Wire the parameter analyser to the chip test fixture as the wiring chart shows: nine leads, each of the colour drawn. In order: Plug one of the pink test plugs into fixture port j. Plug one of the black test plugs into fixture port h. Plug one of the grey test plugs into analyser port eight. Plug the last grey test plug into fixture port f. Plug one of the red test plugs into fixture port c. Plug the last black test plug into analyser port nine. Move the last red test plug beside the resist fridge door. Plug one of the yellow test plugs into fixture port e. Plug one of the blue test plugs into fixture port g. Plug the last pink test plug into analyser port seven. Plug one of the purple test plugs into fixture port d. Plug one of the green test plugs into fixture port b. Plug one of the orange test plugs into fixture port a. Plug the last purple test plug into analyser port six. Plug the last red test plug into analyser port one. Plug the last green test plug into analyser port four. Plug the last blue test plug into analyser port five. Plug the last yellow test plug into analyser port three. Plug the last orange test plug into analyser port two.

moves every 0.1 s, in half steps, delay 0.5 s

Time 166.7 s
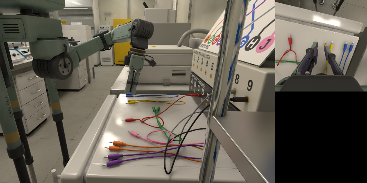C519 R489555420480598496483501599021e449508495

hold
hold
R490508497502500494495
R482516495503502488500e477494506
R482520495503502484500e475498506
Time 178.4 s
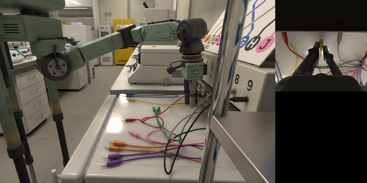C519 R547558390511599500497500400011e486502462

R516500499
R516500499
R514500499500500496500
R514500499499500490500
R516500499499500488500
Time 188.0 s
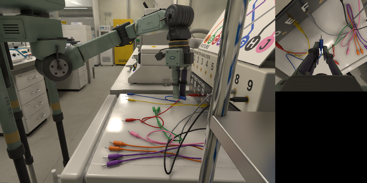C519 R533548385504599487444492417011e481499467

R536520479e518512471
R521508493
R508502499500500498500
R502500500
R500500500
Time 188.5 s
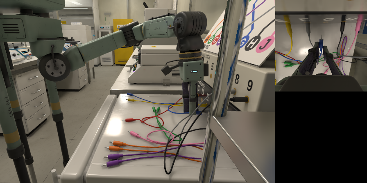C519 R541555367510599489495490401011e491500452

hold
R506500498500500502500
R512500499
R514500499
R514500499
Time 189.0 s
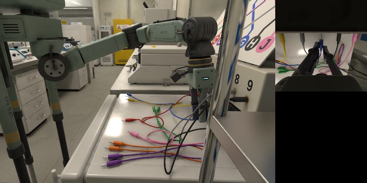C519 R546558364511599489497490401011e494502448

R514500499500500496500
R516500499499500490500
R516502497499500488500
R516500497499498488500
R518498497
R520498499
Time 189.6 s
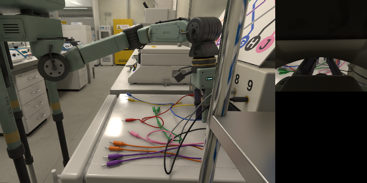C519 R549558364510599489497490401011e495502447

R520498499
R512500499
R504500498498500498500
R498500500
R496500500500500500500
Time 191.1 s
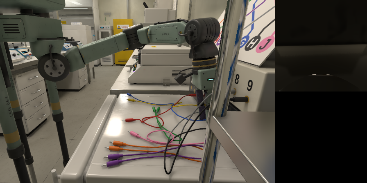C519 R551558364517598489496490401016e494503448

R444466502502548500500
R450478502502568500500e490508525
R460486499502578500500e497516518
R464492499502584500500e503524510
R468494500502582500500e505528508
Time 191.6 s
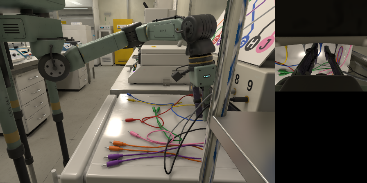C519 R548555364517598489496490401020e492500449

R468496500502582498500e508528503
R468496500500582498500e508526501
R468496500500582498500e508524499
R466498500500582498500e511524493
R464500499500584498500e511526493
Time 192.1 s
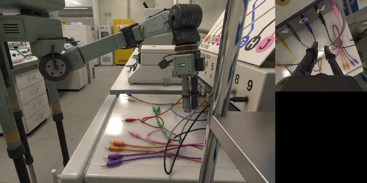C519 R535549364509598483441491420020e490502455

R466500500500582498500e511522489
R464502499500582498500e511520487
R464502499500582498500e511520487
R464504501500582500500e505498490
R462506501498584500500e500488494
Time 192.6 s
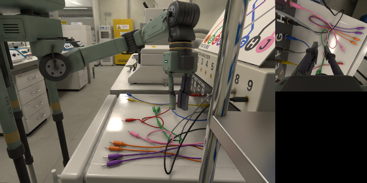C519 R527548364497598481402494481020e492509456

R462506501498584498500e496474496
R462508501498582500500e501484490
R464508501498582500500e499476490
R464510501498584500500e501484490
R466510502498584500500e499476488
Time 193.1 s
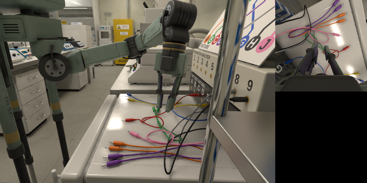C519 R517548364487598487415495552020e494513453

R466512500498582502500e503486486
R466516500498582502500e507500484
R464518499498580502500e503490488
R462524501498574502500e501490490
R462528501498564502500e505506492
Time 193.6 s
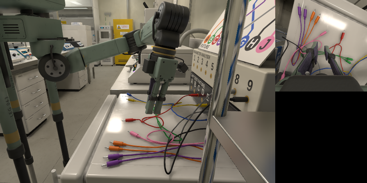C519 R508550365482598498474497597020e494508451

R470534500498542502500
R480532501500518500500
R488522501500506500500
R496508500
hold
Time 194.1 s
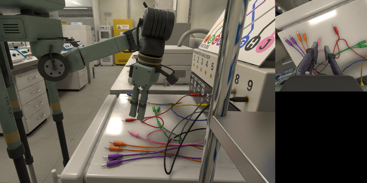C519 R498555365483598509544499590020e495505448

hold
R511506493498500496500
R521514485495500492500
R523520484491502487500
R519522487487502485500
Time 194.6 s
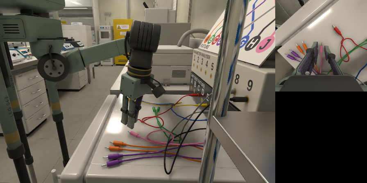C519 R493561365485598512561500579020e496509448

R513526493489502489500e495508516
R506530494494500494500e499512510
R502526498e502514504
R500522500e502512502
R500514500e500504504
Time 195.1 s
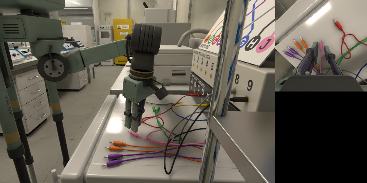C519 R497564362490599508562500579020e497511447

R500508500
R500504500
hold
R500504500500500500480
hold
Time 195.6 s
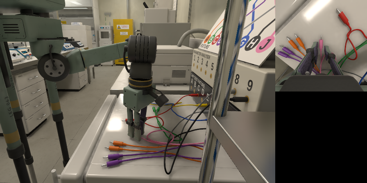C519 R498570361496600504562500578020e496514449

hold
hold
hold
hold
hold
hold
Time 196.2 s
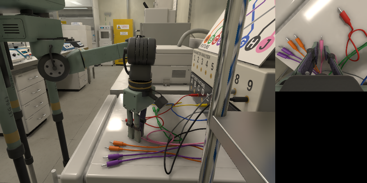C519 R498571361496600503562500578018e496514449

hold
hold
R504478502
R508454503500496500500
R514436501500476500500e492464499
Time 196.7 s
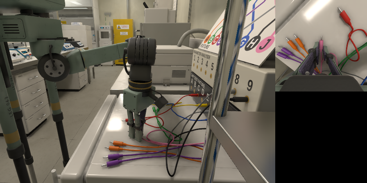C519 R498571361496600503562500578011e496514449

R520434501500454500500e488452499
R522444502500436500500e488456501
R520456501500426500500e488462503
R520468501500422500500e486462503
R520472501500422500500e484462505
R518474501500420500500e484464505
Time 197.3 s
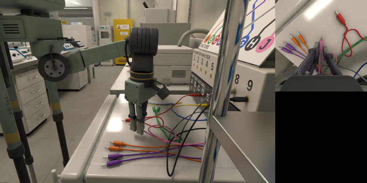C519 R499565361496600503560500580011e495510450

R520474501500420500500e492484503
R522476502500422500500e498498502
R522478502500422500500e494490502
R522478502500422500500e498496502
R522478502500422500500e500498500
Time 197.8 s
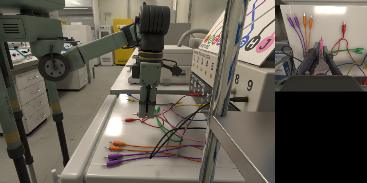C519 R505552362495600500496500600011e492499450

R524478500500422500500
R524480502500422500500e498496500
R526478502500420500500e498496500
R526482502500420500500e498492496
R528482502500420500500e503496492
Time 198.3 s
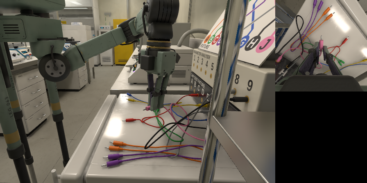C519 R511546362496600496431500572011e490496451

R526482502500420500500e501494492
R528482502500420500500e501492490
R528482502500420498500e503496488
R528486502500422498500
R528486502500420500500
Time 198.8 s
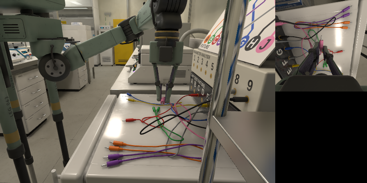C519 R517540363499600494400500509011e490494451

R528486502500420500500e505496484
R530486500500420500500
R538488501500420500500
R544484503500424500500
R556484502500440498500
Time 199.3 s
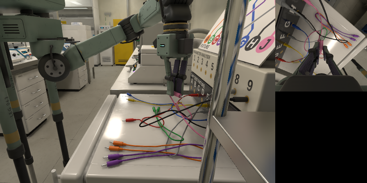C519 R524536363503600495415500448011e490493448

R568486503500456498500e509488463
R562494500500478500500e509494465
R548498499500492498500
R524500500
R508500499
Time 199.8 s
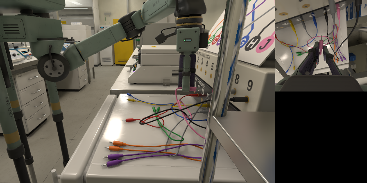C519 R533532363505600499476500403011e491491443

hold
R500500500
hold
hold
R506500500
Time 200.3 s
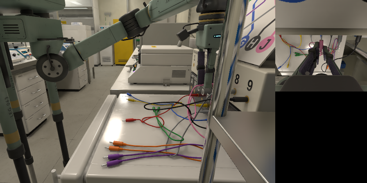C519 R547530364505600500497500400011e493490436

R512500501
R516500499500500502500
R516500499
R514500499500500500500
R516500499
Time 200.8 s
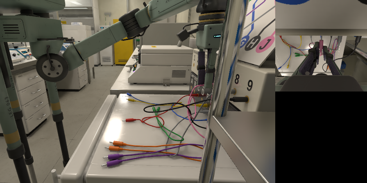C519 R547530364506600500497500400011e493490436

R518500497
R518500497
R518500499
R518500499
R514500499
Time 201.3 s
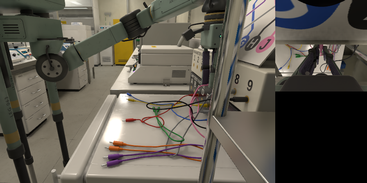C519 R550530364505600500497500400011e494491434

hold
R504500500
R498500500
R496500500
hold
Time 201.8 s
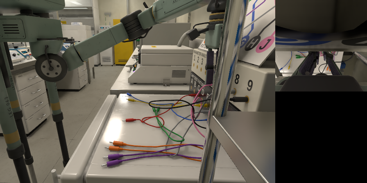C519 R553530364504600500497500400011e495492431

hold
R498500500500500500510
hold
hold
hold
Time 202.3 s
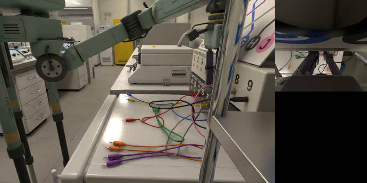C519 R553530364505600500497500400011e495491432

R496498500
R480488501
R460478499500504500500e487480517
R442480494500524498500e484480527
R437492487500548498500e488492531
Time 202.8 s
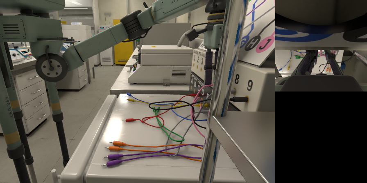C519 R552530364506600500497500400021e494491433

R439502486498566498500e494508532
R449508486498574498500e500518528
R453512485498580496500e504526526
R455514483496580496500e509530519
R453518483496578498500e509534519
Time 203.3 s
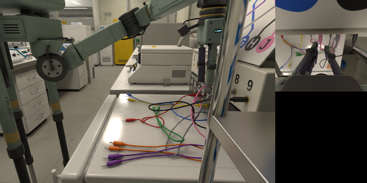C519 R545527363506600499491500400021e492488436

R451520482496578500500e509536515
R447520480496578500500e511538511
R445522478496580500500e514542507
R443524478494580500500e514540501
R444528476494580500500
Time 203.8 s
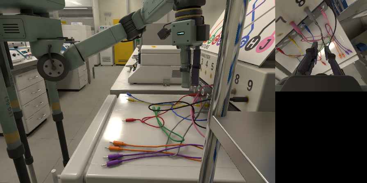C519 R531529359508599493432501427021e492493443

R444528476496578502500
R442528474496576502500e519546481
R442532474496576504500e518542477
R442532476496578504500e516536475
R446532476496578504500e510512477
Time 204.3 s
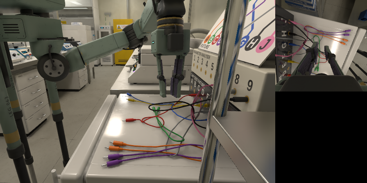C519 R517535354502599485401500489021e495503446

R444534476496578504500e510512473
R442538476498576504500e513522465
R442542474498574506500e517540453
R444546474498564506500e515540453
R444550474498552504500e513536457
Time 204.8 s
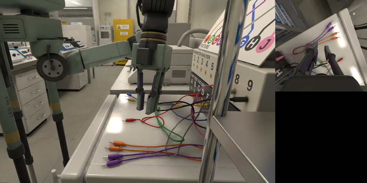C519 R502542347489598484417500556021e499514441

R459550481500532502500
R477538488
R490522495500502500500
hold
R500500500
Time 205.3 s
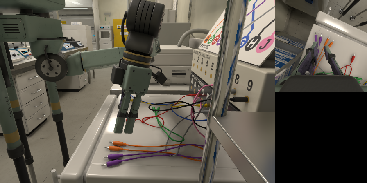C519 R488552341477597493470500595021e503520431

hold
R498502500500500500495
R484504499500500498500
R470510496500500494500
R464514493501498488500
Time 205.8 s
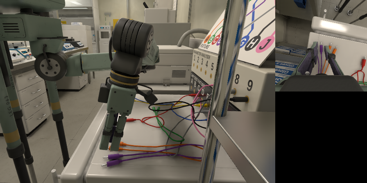C519 R481561338476597496484500599021e504525427

R468518494503498482500e501478486
R478526496503498484500e499480484
R486532497503500488500
R494528500500500494500
R498522500
R500516500
